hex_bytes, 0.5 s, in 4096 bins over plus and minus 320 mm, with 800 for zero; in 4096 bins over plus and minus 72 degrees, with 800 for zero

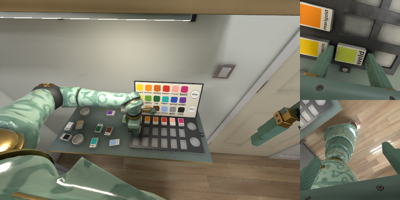R 274 220 77, 0 100 0, 91 0 -41, 110. L -69 541 310, 1 100 0, -6 0 -100, 57. Base. Head 24 46. Camera 566, 0 72 69, 100 0 0

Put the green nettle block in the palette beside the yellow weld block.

8008008008008008000007ED7F275D801803872871800800800800800
